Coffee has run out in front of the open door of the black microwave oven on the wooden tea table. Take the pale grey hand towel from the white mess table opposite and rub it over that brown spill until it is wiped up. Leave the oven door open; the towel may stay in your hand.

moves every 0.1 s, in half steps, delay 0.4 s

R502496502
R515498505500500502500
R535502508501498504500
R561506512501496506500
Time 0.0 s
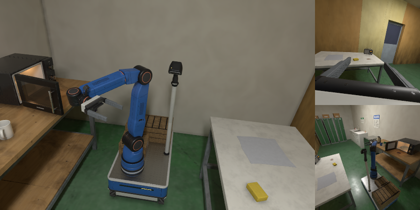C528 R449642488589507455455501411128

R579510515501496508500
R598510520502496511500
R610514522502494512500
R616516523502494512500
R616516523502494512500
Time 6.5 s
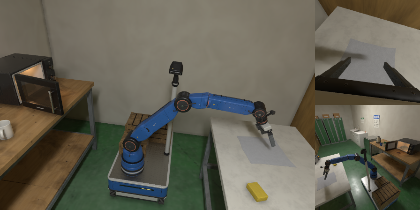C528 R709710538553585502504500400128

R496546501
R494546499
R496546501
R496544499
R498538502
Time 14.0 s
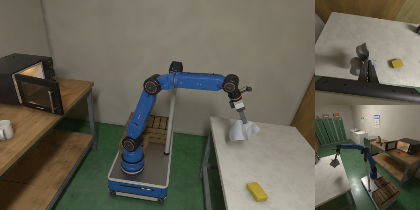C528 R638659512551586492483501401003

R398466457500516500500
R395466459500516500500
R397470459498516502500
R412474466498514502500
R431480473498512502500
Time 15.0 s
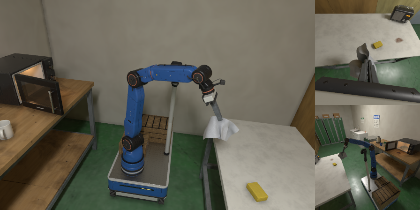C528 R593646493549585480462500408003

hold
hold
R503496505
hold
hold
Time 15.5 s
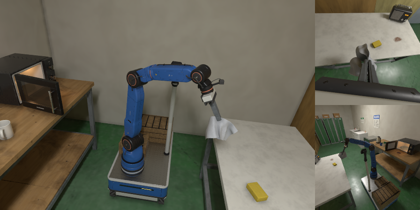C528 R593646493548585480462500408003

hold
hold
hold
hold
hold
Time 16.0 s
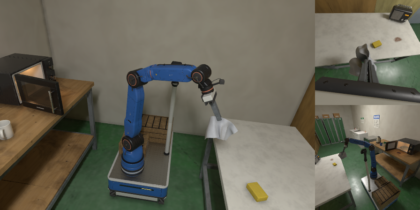C528 R593646493548585480462500408003

hold
hold
hold
hold
hold
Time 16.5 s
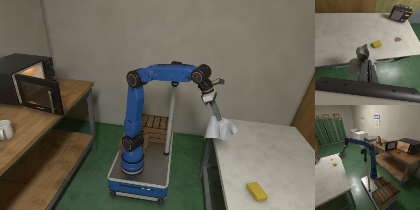C528 R593646493548585480462500408003

hold
hold
hold
hold
R473492492500506498500
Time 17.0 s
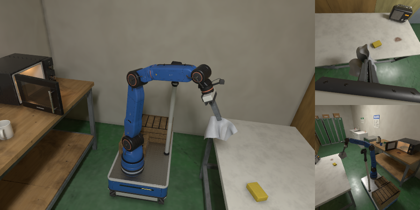C528 R593646493548585480462500408003

R445484479500510498500
R412474466500516500500
R399472459500518500500
R388470455498522500500
R386472455498522500500
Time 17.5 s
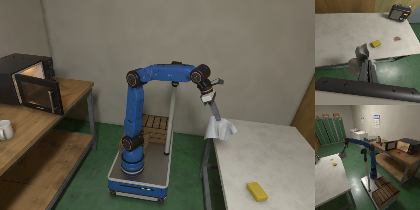C528 R588644491548585478459500409003

R386472455498524502500
R386472455500524502500
R386470455500524502500
R386472455498526500500
R385474457498526500500
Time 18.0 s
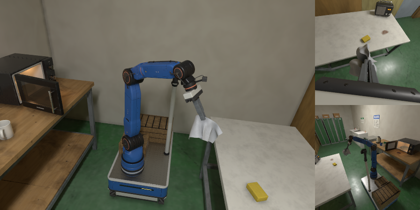C528 R562638480545584470444501417003

R383474459498526502500
R383474459498526502500
R383474461498528502500
R382472463498528502500
R382472463498528502500
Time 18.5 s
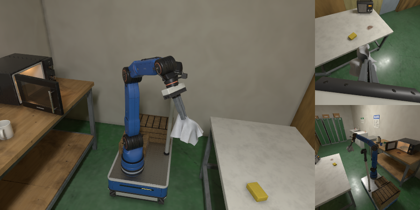C528 R533632469538584461428501431003

R380474466498528502500
R379474470500528502500
R379472474498528502500
R378474478498528502500
R375472484497528504500
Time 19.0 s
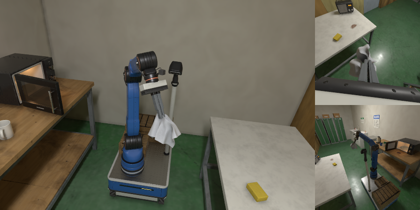C528 R503626459529583453414501449003

R374472488499528504500
R376472492497528504500
R376474500498528502500
R375472506498528502500
R375472510497528504500
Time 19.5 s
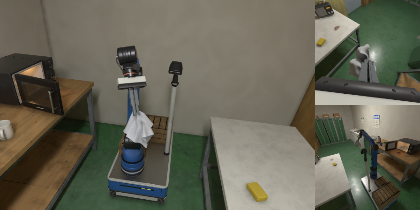C528 R473620454517583447405500470003

R376472516497528504500
R379472523499528504500
R379474531499528504500
R379474535499528504500
R382472542497528504500
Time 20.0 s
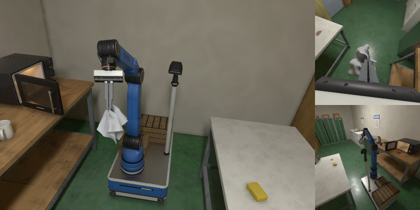C528 R442614455504582443400500492003

R383472544499528504500
R386470552499528504500
R388472555500528502500
R391472561499528504500
R394472566499528504500
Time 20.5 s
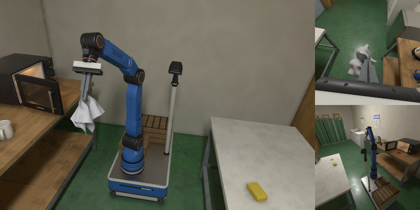C528 R412608464490581442401499515003

R397472572499528504500
R400472577499528504500
R404472582501528504500
R409472587501528504500
R411474589500528502500
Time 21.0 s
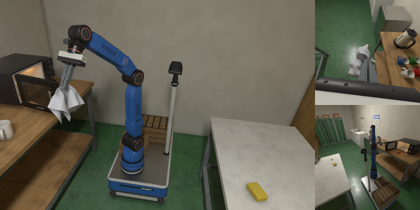C528 R385602479477581445407498537003

R416474594500530502500
R419474598502530502500
R425476601501528504500
R428476606501528504500
R433478611501528504500
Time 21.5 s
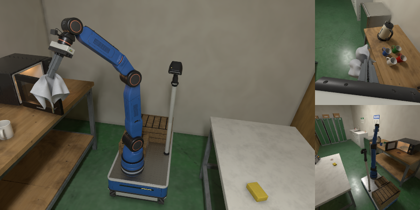C528 R362596500464580452418497557003

R439478614502528502500
R445480617502528502500
R451480618502528502500
R454484620502528502500
R458486623502528502500
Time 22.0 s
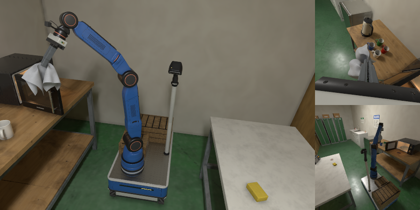C528 R345592526453579462433496574003

R459490625502530502500
R463492626502530500500
R465496626502528500500
R465500626502528500500
R467504626502528500500
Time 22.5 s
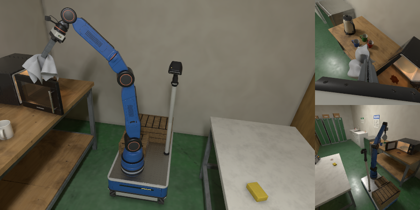C528 R333589555444579474452495588003

R468512624502528500500
R466520622502526500500
R467530618502524500500
R463544614502522498500
R461556605503520496500
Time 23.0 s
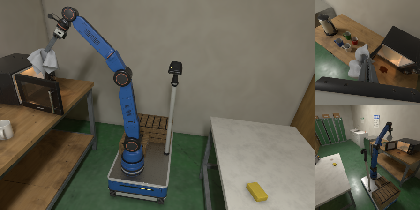C528 R324590585440579487473495596003

R458568597503518496500
R456578584501516496500
R458586572501512496500
R458594560501510496500
R457600552501508496500
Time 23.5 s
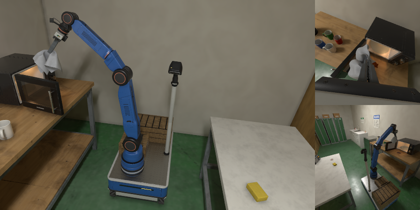C528 R314602612441580498490495599003

R458602544501506494500
R457606538501504494500
R459606530501504494500
R461608528501504494500
R464610524
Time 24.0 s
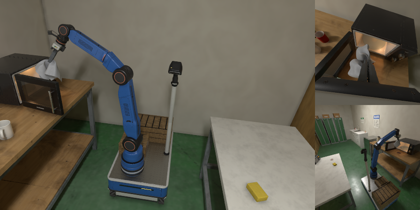C528 R303627626444583502497495600003

R466612521499502496500
R469610515499502496500
R471610514501502496500
R478604511
R485594508
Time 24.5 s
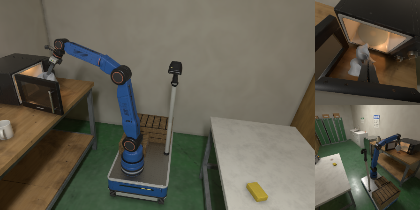C528 R292655632448585504499495600003

R489582506500500500500
R493572505
R495558503
R498542502
R500520502
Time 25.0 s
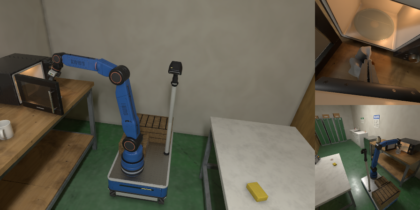C528 R286681635450586504500495600003

R504506501
hold
hold
hold
R502504498
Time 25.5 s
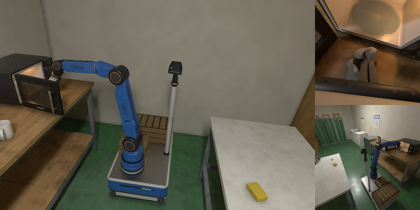C528 R285691635450586504500495600003

R505512495500498500500
R508522491
R509526491500498500500
R509526493
R507520497500498500500
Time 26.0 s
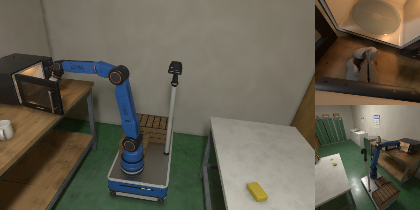C528 R286692634450586504499495600003

R504514499
R502508500
R502504500
hold
hold
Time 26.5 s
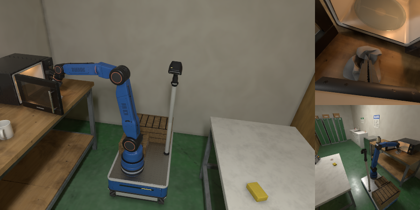C528 R287698633450586504498495600003

hold
hold
R502500490500498500500
R505502468500496500500
R503502446500492500500
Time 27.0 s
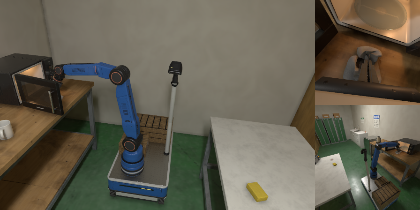C528 R287699633450586504498495600003

R497500429500490500500
R487500429498488500500
R479500444498490500500
R475502482
R473500528500502500500
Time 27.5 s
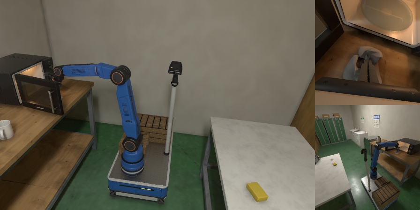C528 R287700623449586502493494600003

R479500569500510500500
R488502597500514500500
R504500612500516502500
R518502616500518502500
R529502606500518500500
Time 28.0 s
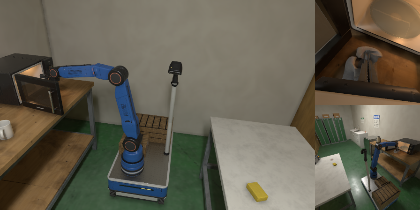C528 R281700622450586501492494599003

R536504589500514500500
R541504561502510498500
R544504531502506498500
R539504494
R535504461500496498500
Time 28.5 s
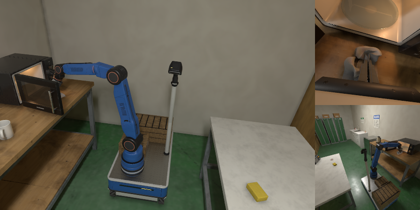C528 R285700646449586506505496600003

R524504429500490498500
R511504407500486498500
R497504392500484498500
R485504390500482498500
R476504401498482498500
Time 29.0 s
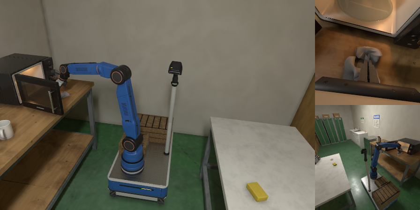C528 R293701643449586507504495600003

R467504418498486500500
R462504445498490500500
R462504474
R462504510498500500500
R468504546498506502500
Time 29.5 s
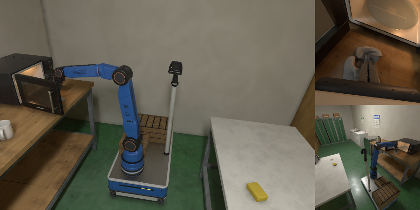C528 R289701618450586501491494599003

R477504577500510502500
R492504600500514502500
R504504612500516500500
R518504616500518500500
R527504606502516500500
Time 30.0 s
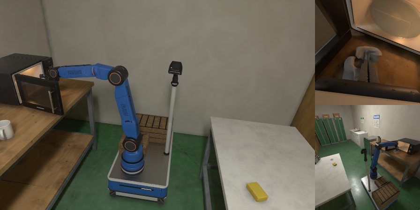C528 R281701622450586500492495600003

R538504591502514500500
R543504562502510498500
R544504531502508498500
R539504494502502498500
R533504461502496498500
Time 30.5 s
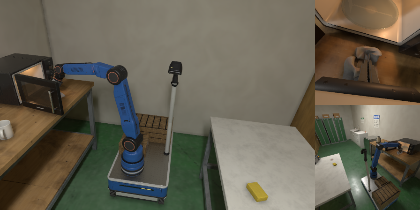C528 R285701646449586506505496600003

R523504431501490496500
R511504407501486496500
R499504394500484498500
R485504390500482500500
R476504399498482500500
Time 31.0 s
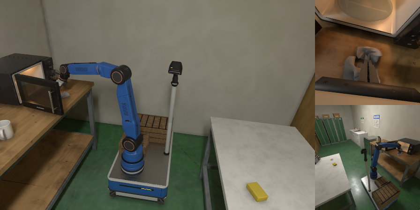C528 R293701643449586507504495600003

R467504416498484500500
R462504445498490500500
R459504475
R462504510498500500500
R468504546498504500500
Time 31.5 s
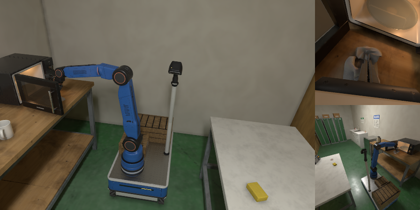C528 R289701618449586501491494599003

R479504578500510502500
R492504600500514502500
R504504612500518500500
R516504616500518500500
R527504606502516500500
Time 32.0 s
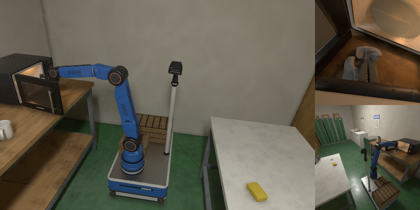C528 R281701622450586500491495600003

R538504591502514500500
R543504562502512498500
R544504531
R535504510
hold
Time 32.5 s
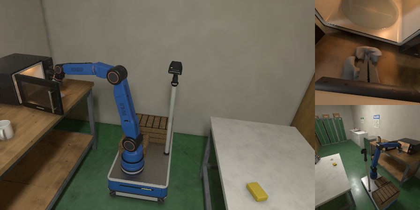C528 R285701646449586506504496600003

hold
hold
R504504503
R504494503500500500500
R508480503500502498500
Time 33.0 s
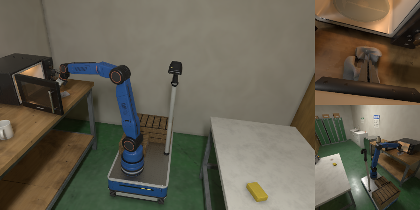C528 R291701650449586508508495600003

R515462505500506498500
R525438510500508500500
R532418517500508500500
R538404530500510500500
R542398541500512500500
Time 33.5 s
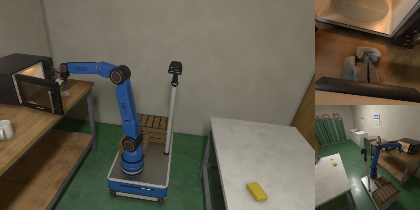C528 R292698650450586509509495599003

R548400554500512502500
R551406561502512502500
R553412571502512500500
R553418575502512500500
R547432574500510500500
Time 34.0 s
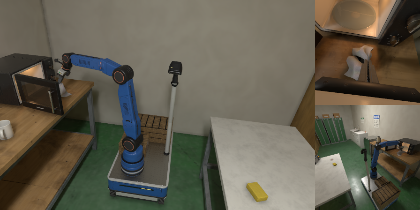C528 R301675658451586513518495598003

R542442568500510500500
R533456556500508500500
R526468543502506500500
R516482525
hold
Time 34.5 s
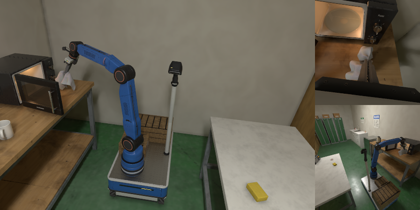C528 R313657675452586518527495596003

hold
hold
hold
hold
hold
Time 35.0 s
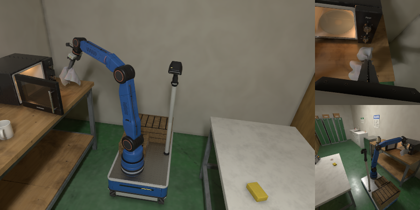C528 R316653680452586520529494596003

hold
hold
hold
hold
hold
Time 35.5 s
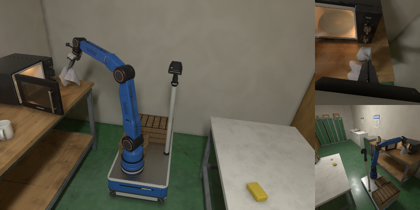C528 R316653680452586520529494595003

hold
hold
hold
hold
hold
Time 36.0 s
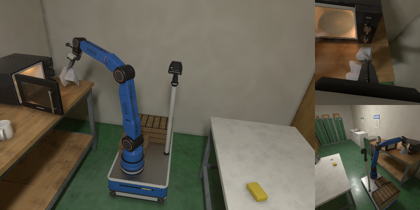C528 R316653680452586520529494595003

hold
hold
hold
hold
hold
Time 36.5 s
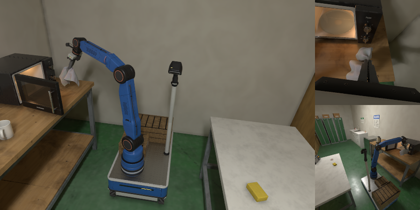C528 R316653680452586520529494595003

hold
hold
hold
hold
hold
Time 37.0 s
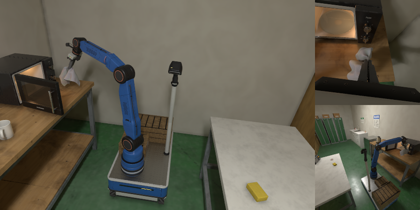C528 R316653680452586520529494595003

hold
hold
hold
hold
hold
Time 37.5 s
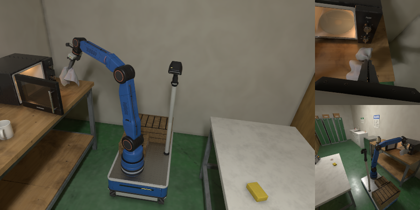C528 R316653680452586520529494595003

hold
hold
hold
hold
hold
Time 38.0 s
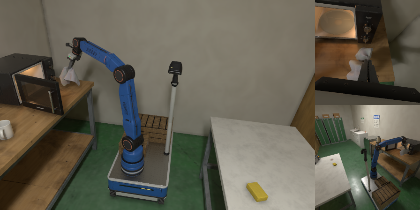C528 R316653680452586520529494595003

hold
hold
hold
hold
hold
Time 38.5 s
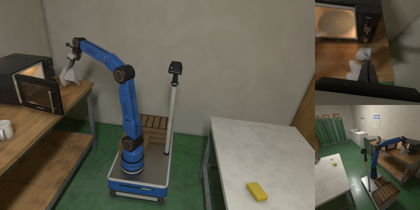C528 R316653680452586520529494595003

hold
hold
hold
hold
hold
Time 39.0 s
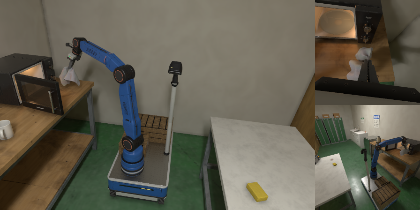C528 R316653680452586520529494595003

done
